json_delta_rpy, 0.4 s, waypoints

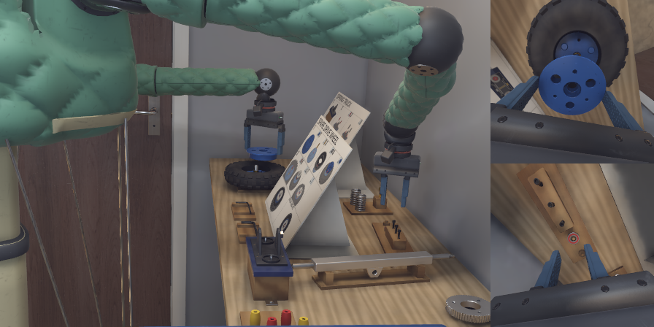R 828 -227 90, 0 0 -100, -63 78 0, 40. L 804 309 119, 0 0 -100, -41 91 0, 107. Base. Camera -413 -1347 591, 55 80 -25, 83 -56 3

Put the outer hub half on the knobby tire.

{"right": {"position": {"x": -0.3, "y": 0.5, "z": 1.2}, "rotation": {"roll": 0.0, "pitch": -0.1, "yaw": 0.3}}, "left": {"position": {"x": -36.9, "y": -17.2, "z": -13.5}, "rotation": {"roll": 0.0, "pitch": 0.1, "yaw": 0.0}, "grip": 0.88}, "base": {"forward": -0.3, "left": -0.6, "turn_left": 0.0}}
